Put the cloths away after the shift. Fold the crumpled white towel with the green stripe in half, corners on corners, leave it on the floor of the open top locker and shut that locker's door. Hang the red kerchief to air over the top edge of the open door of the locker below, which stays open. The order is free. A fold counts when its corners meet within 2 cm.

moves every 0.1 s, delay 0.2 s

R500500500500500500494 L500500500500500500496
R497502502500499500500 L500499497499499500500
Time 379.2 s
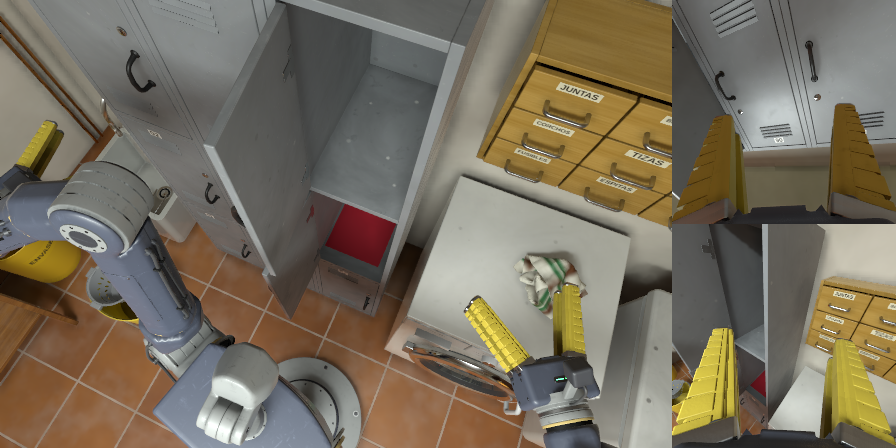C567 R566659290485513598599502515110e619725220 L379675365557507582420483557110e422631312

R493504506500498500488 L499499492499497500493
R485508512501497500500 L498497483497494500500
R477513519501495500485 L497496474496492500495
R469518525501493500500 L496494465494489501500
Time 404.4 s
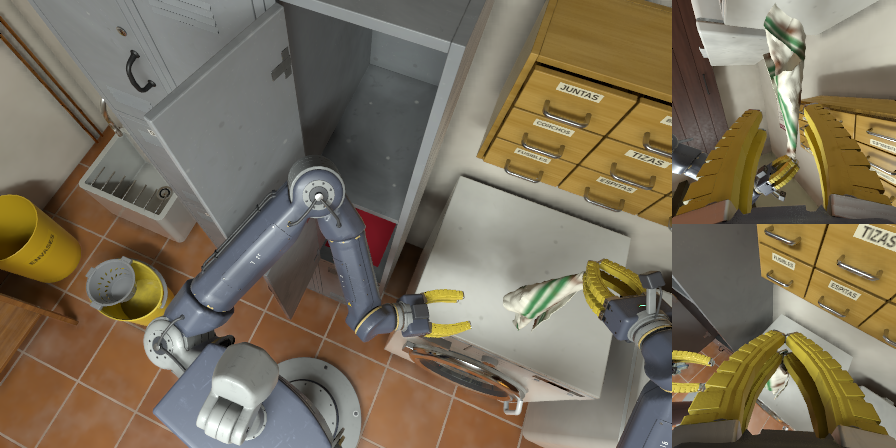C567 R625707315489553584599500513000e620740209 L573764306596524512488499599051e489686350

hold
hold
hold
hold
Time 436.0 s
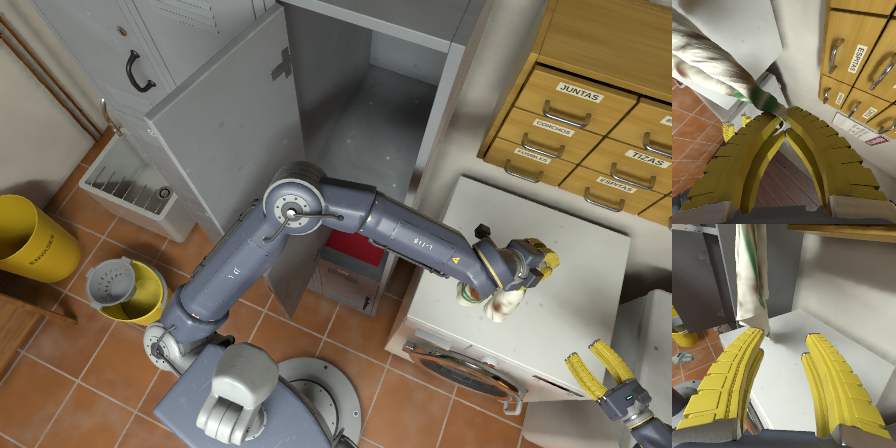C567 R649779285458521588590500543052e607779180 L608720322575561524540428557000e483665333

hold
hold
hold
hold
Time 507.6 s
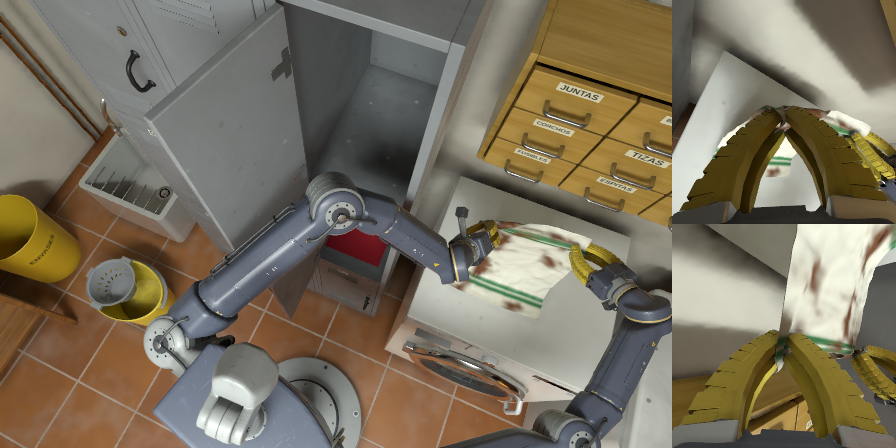C567 R659778351473547584405503468000e617754237 L602776365561552560571431488000e498694345

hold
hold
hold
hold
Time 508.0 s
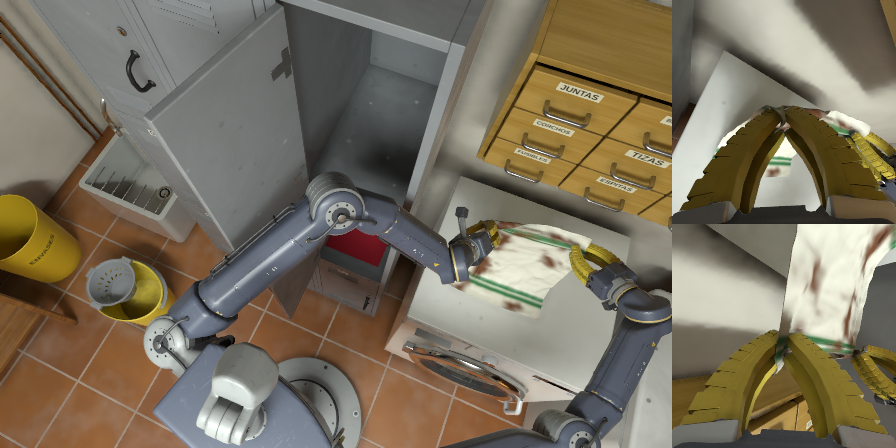C567 R659778351473547584405503468000e617754237 L602776365561552560571431488000e498694345

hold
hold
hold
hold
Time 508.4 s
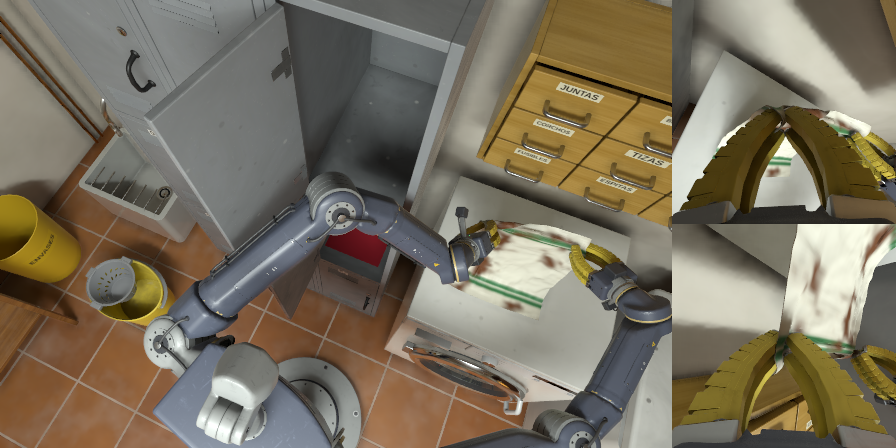C567 R659778351473547584405503468000e617754237 L602776365561552560571431488000e498694345

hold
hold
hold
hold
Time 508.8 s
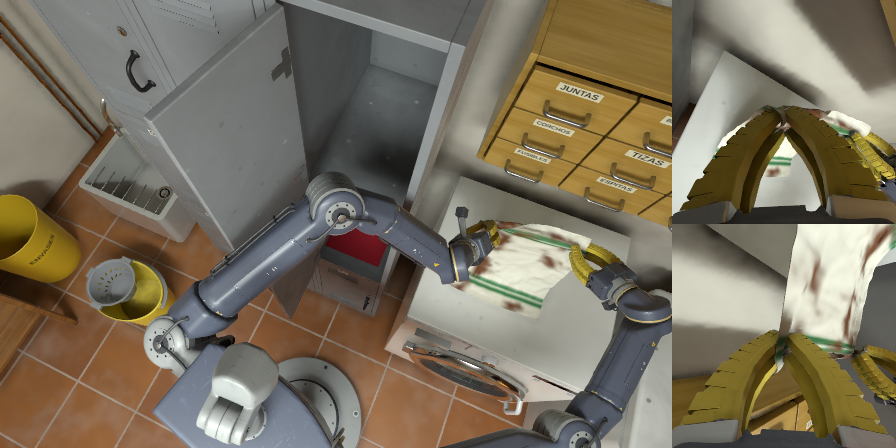C567 R659778351473547584405503468000e617754237 L602776365561552560571431488000e498694345

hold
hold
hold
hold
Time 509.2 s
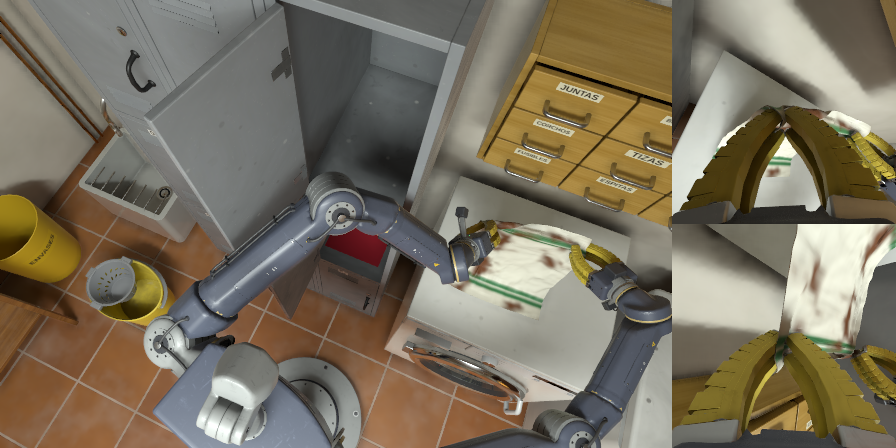C567 R659778351473547584405503468000e617754237 L602776365561552560571431488000e498694345

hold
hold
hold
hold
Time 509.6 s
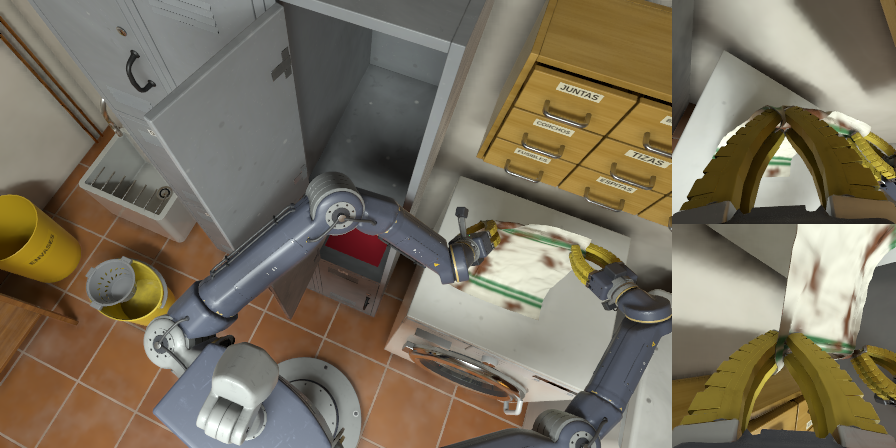C567 R659778351473547584405503468000e617754237 L602776365561552560571431488000e498694345

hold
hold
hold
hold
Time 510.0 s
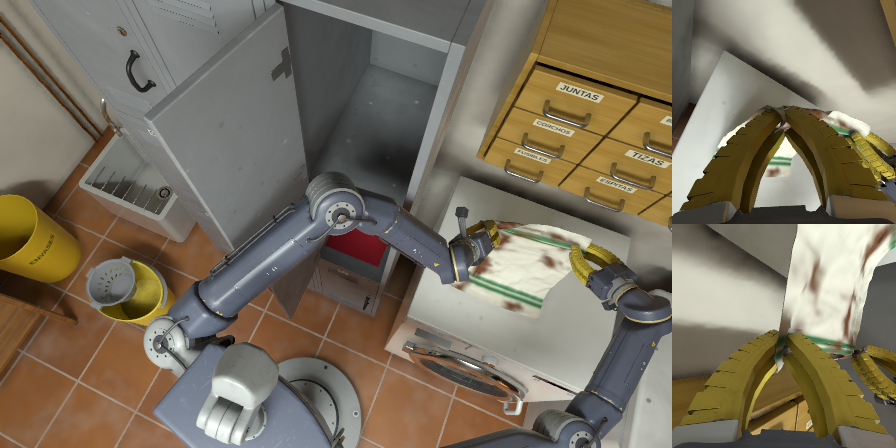C567 R659778351473547584405503468000e617754237 L602776365561552560571431488000e498694345

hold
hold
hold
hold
